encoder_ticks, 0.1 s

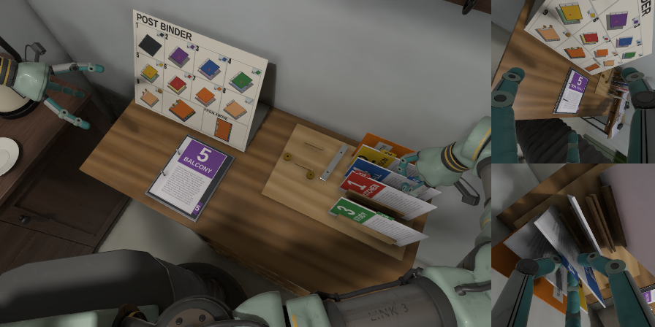R joints 64 92 -84 65 -96 84 39, 303 -708 149, 9 12 -99, 8 99 13, 17, tips 0 -17 147, 13 8 146, -15 9 147. L joints 75 29 -73 67 -91 80 -59, 619 64 234, 2 -71 -71, 42 -64 65, 142, tips 0 82 147, 71 -41 147, -71 -41 147. Torso joints 485. Base. Camera 99 -289 866, 40 -3 -92, -14 -99 -3
2781,3094,1087,2788,959,3009,2496,17,0,-17,147,13,8,146,-15,9,147,2903,2379,1221,2808,1011,2958,1379,142,0,82,147,71,-41,147,-71,-41,147,485,0,0,2048

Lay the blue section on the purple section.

2780,3096,1086,2791,961,3004,2499,0,0,-18,147,0,0,138,-16,8,146,2904,2379,1221,2808,1012,2959,1379,142,0,82,147,71,-41,147,-71,-41,147,485,0,0,2048
